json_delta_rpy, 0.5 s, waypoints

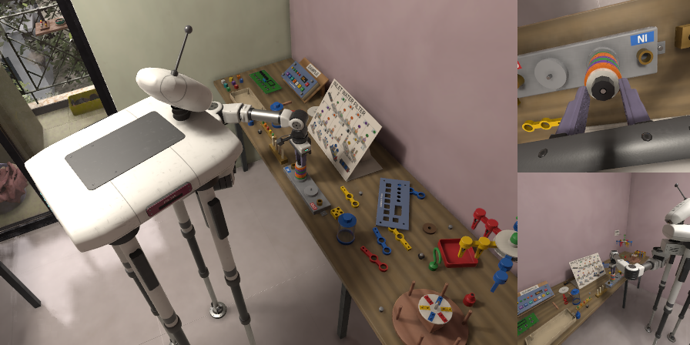R 651 3 133, 1 0 -100, 28 96 0, 38. Base. Camera -228 -920 1334, 41 58 -70, 76 -65 -10

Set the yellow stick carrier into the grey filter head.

{"arm": {"position": {"x": -2.0, "y": -15.4, "z": 42.8}, "rotation": {"roll": -0.1, "pitch": -0.1, "yaw": 17.0}, "grip": 0.37}, "base": {"forward": -0.1, "left": 0.0, "turn_left": 0.0}}
